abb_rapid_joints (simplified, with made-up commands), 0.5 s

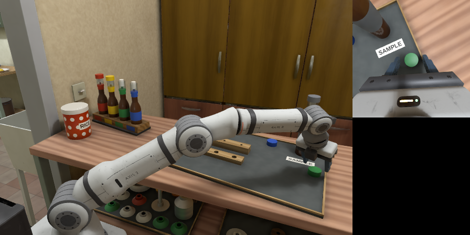R joints 58 55 37 16 64 -35, 535 -660 1180, 42 -21 -88, -45 -89 0, 62. Torso joints 590. Base. Camera -334 -500 1662, 85 37 -38, 39 -92 -1
MoveAbsJ [58.2,55.3,37.4,15.9,63.8,-35.2], v10, fine, tool0;
g_MoveTo 61.6;
Set_torso [589.8];
Set_base [0.0,0.0,0.0];

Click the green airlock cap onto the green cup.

MoveAbsJ [58.3,54.5,42.8,16.7,59.4,-36.7], v50, fine, tool0;
Set_base [-0.1,0.0,0.0];
